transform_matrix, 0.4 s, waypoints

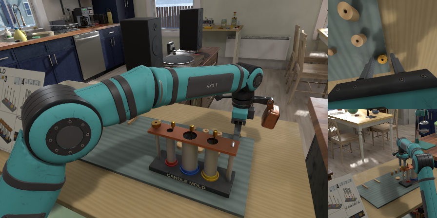R 797 -518 31, 0 0 -100, 100 -7 0, 44. Camera 120 -495 489, 82 32 -48, 34 -94 -5
matrix: 0.066 0.998 0.000 0.797 0.998 -0.066 -0.001 -0.518 -0.001 0.000 -1.000 0.031; gripper: 0.044

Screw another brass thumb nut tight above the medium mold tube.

matrix: 0.066 0.998 0.000 0.797 0.998 -0.066 -0.002 -0.518 -0.002 0.001 -1.000 0.029; gripper: 0.017
